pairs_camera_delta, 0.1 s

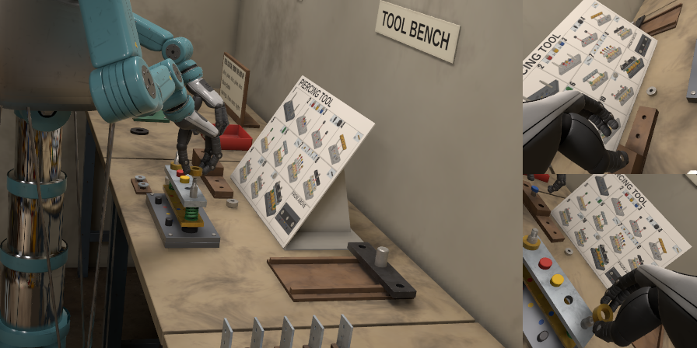R -140 -14 1717, -13 94 31, 84 -6 53, 23, tips 15 28 124, 24 66 125, 7 66 125. L -146 -110 2099, -13 94 31, -95 -20 24, 34, tips 15 -22 124, 24 -71 125, 7 -71 126. Base. Camera 1520, 12 -94 -31

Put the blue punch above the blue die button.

R: position x=+0 y=+0 z=+0 grip=-15 thumb thumb_x=+1 thumb_y=+12 thumb_z=-3 index index_x=-1 index_y=-6 index_z=-2 middle middle_x=+0 middle_y=-6 middle_z=-2 | L: position x=+4 y=-4 z=+53 rotation rx=+0.2 ry=-2.1 rz=-0.6 thumb thumb_x=+0 thumb_y=+1 thumb_z=+0 index index_x=+0 index_y=+0 index_z=+0 middle middle_x=+0 middle_y=+0 middle_z=+0 | base forward=+0 left=+0 turn_left=+0.0
